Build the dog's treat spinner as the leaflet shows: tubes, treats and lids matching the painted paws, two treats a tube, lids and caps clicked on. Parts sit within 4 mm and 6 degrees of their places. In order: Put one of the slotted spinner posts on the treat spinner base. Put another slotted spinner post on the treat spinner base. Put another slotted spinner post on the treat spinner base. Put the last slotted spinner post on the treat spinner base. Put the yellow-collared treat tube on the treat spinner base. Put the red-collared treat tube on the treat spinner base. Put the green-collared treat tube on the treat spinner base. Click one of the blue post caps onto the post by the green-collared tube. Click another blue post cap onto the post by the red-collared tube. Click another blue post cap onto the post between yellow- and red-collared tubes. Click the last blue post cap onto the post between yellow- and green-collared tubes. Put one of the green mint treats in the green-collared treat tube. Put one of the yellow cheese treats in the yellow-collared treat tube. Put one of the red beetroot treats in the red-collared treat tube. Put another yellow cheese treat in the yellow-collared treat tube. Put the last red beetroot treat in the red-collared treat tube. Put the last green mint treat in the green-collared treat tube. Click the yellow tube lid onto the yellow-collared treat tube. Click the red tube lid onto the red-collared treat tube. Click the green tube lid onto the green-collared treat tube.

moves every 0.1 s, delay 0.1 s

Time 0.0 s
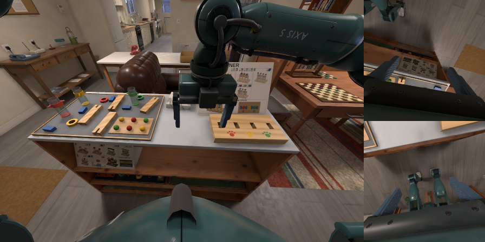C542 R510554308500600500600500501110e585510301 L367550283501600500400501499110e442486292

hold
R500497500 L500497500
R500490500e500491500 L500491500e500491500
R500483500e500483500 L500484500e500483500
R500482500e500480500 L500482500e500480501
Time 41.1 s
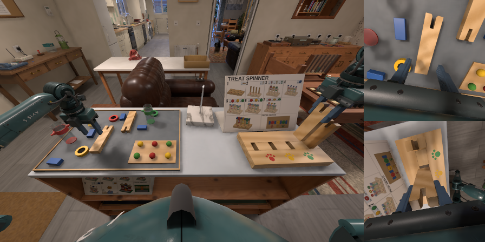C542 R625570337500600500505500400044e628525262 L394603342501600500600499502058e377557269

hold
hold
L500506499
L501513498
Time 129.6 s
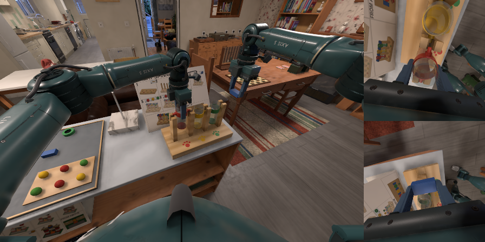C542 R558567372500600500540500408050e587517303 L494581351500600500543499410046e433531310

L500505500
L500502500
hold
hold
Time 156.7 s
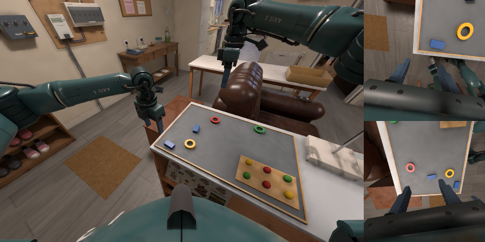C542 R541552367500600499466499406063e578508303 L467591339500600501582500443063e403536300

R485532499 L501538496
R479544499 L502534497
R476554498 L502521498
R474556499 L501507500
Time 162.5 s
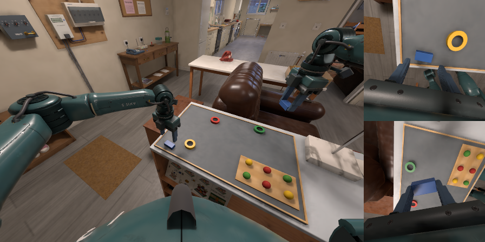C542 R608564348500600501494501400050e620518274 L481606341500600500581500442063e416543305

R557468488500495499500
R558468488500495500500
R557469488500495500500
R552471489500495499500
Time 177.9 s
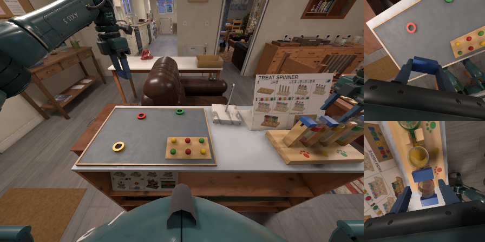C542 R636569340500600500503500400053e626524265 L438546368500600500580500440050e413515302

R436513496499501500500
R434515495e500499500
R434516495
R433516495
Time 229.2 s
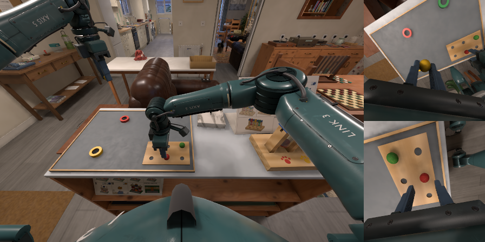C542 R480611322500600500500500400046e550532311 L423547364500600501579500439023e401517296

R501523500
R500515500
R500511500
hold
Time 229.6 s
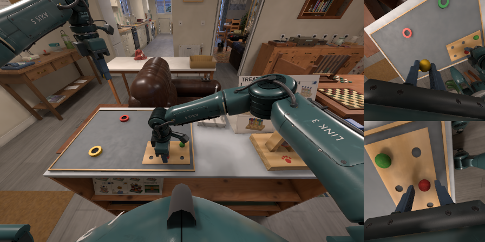C542 R480618321500600500500500400046e549535311 L423546364500600501579500439023e402516296

R500501500
hold
R500500500500500500460
R500500500500500500460
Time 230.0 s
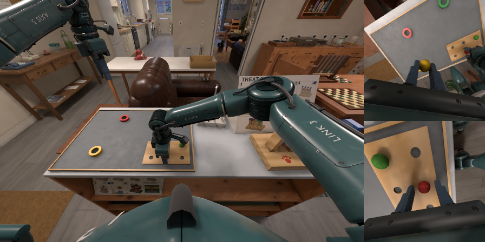C542 R480618321500600500500500400046e549535311 L423546364500600501579500439023e402516296

R500500500500500500460
R500500500500500500464
hold
hold
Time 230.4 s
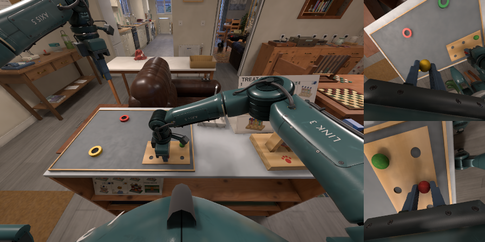C542 R480618322500600500500500400024e549535311 L423546364500600501579500439023e402516296

hold
hold
R503484500 L506506497
R509468501 L515513492
R525455502 L527524485499500500500
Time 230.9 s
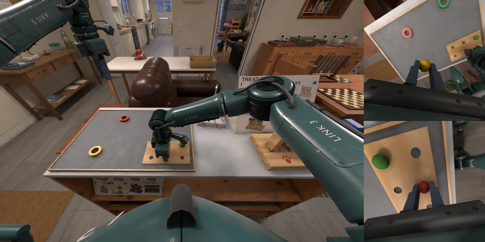C542 R481614322500600500500500400023e552531311 L424548363500600501579500439023e401517296

R539452502 L537533480
R547450504 L543540477
R548450504 L542538477
R547450503499499500500 L532529482
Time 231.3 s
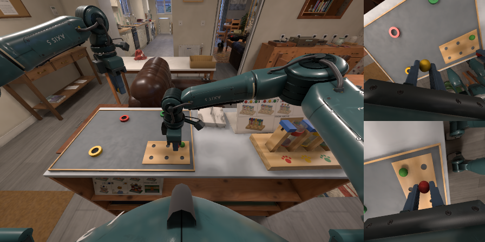C542 R497595323500600500500500400023e571519308 L440561355499600500579501438023e398524296

R548450503 L521519488
R550455503 L510509494
R552461503e543485475 L503503498499500499500
R556470504e543490472
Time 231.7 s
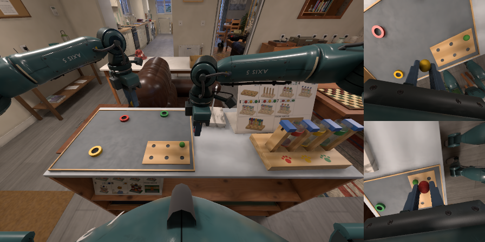C542 R517575325499600500501500400023e590511299 L447568351499600500579501438023e398526296

R561478505e544497470
R565489505499499499500e545506468
R568495505e542510467
R569500505e540514465
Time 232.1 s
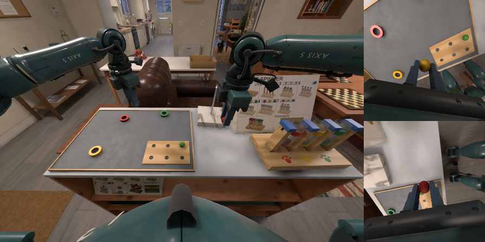C542 R542567327499600500502500400023e609512286 L447568351500600500579500439023e398526296

R569500506e535514465 L500500500
R569501506500499500500e530516466
R569500505e525514467
R569501505e520512470
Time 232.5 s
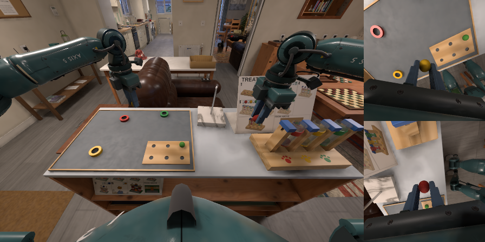C542 R571567330499600500503500400023e622519271 L447568351500600500579500438023e398526296

R568500505
R566500506
R561500505
R547501504
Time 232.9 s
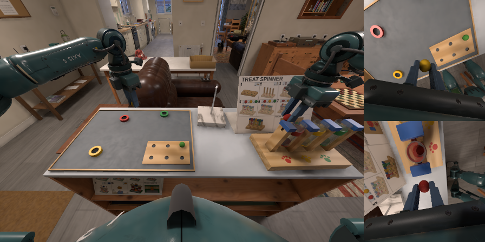C542 R598567332499600500503500400023e627523262 L447568351500600500579500438023e398526296

R531500503
R514500502
R504500501
hold
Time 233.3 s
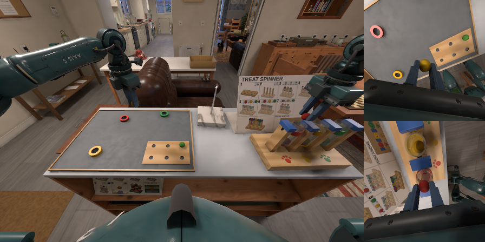C542 R610567333500600500503500400023e628524261 L447568351500600500579500438023e398526296

hold
R500504501
R500508501500499500500
R500513501
R500515501
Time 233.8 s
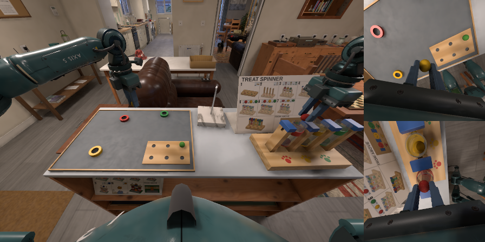C542 R610569333500600500504500400023e628525261 L447568351500600500579500438023e398526296

R500513500
R499509500500500500519
hold
hold
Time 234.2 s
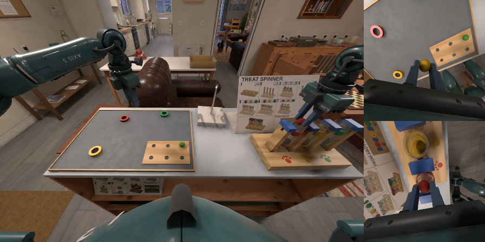C542 R610574334500600500504500400034e629526261 L447568351500600500579500438023e398526296

R500500500
hold
hold
hold
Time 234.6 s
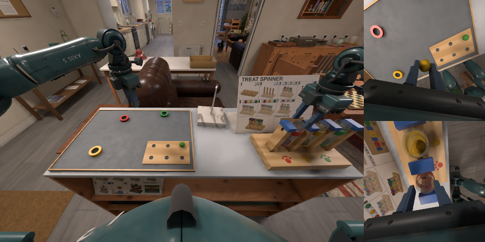C542 R610574334500600500504500400042e629526261 L447568351500600500579500438023e398526296

hold
R498498500
R486494501
R470489502
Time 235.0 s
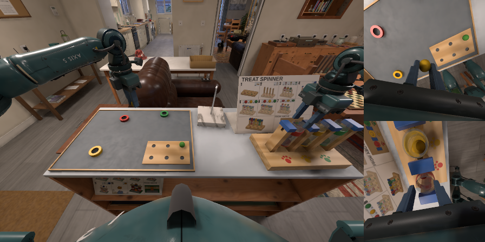C542 R609574334500600500504500400042e628526261 L447568351500600500579500438023e398526296

R452491503500501500500e491488517
R440497503500501500504e488486521
R434500503
R433500503500501500500
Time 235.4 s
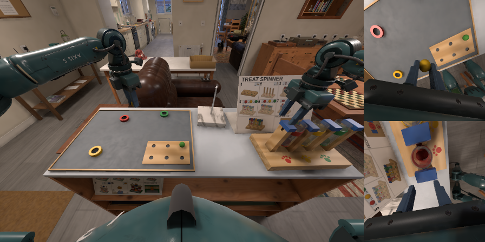C542 R588571335500600500503500400046e623521270 L447568351500600500579500438023e398526296

R433500503
R432500503
R433501503e468487535
R434503504e465489534
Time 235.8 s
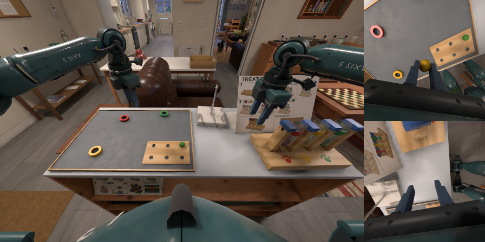C542 R564571335500600500502500400046e616518281 L447568351500600500579500438023e398526296

R436509503e462493533
R439518503500501500500e460499532
R442527503
R445534503
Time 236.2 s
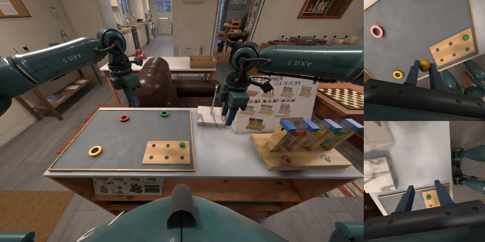C542 R537575336501600499502499400046e599515295 L447568351500600500579500438023e398526296

R446538503
R447539503501501500500
R448538503
R452535503
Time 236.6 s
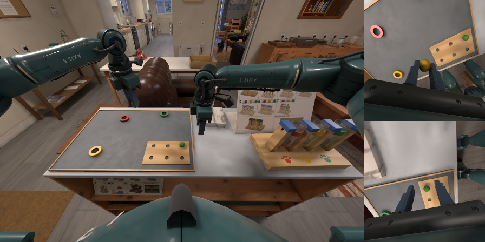C542 R511592337501600499500499400046e576523308 L447569351500600500579500438023e398526296

R464527503
R478517503
R490508502
hold
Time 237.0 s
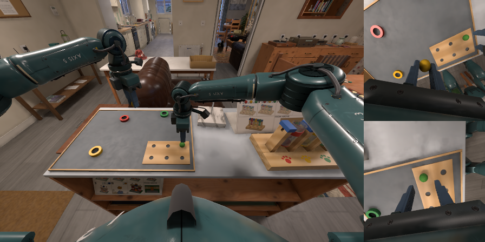C542 R497602337501600500500500400046e565528310 L447569351500600500579500438023e398526296

hold
hold
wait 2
R501499501
hold
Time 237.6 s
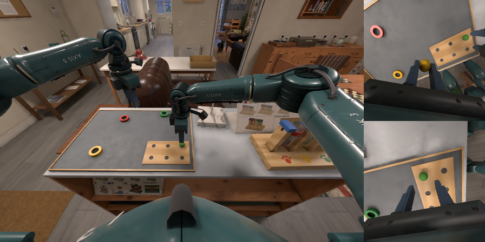C542 R497602337500600500500500400046e565528310 L447569351500600500579500438023e398526296

hold
hold
R500508500e499501500
R500516501e499505500
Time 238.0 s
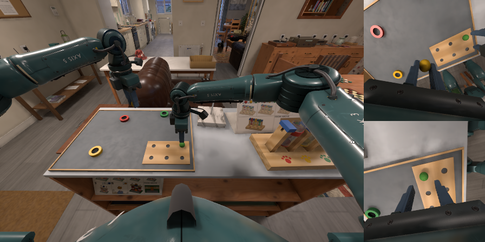C542 R497603338500600500500500400046e565528310 L447569351500600500579500438023e398526296

R500525501500500501500e498511501
R500529501
R500528500
R500523500
